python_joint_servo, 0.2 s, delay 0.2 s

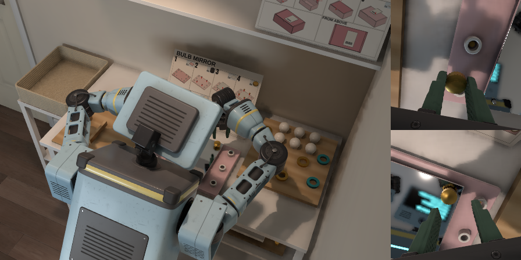R joints 132 23 -88 85 -84 97 -149, 568 -101 114, 0 -1 -100, 52 -85 1, 43. L joints 123 37 -77 120 94 -101 81, 436 135 92, 1 0 -100, -3 -100 0, 27. Torso joints 286. Base. Camera -596 -493 1470, 62 27 -74, 42 -91 2
right.servo_j([2.311, 0.403, -1.529, 1.477, -1.461, 1.687, -2.605])
right.gripper.move(0.043)
left.servo_j([2.138, 0.646, -1.337, 2.090, 1.640, -1.771, 1.416])
left.gripper.move(0.027)
torso.move(0.286)
base.move(0.000, 0.000, 0.000)

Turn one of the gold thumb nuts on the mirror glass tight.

right.servo_j([2.292, 0.379, -1.537, 1.478, -1.477, 1.668, -2.637])
left.servo_j([2.192, 0.435, -1.405, 2.121, 1.667, -1.712, 1.663])
left.gripper.move(0.000)
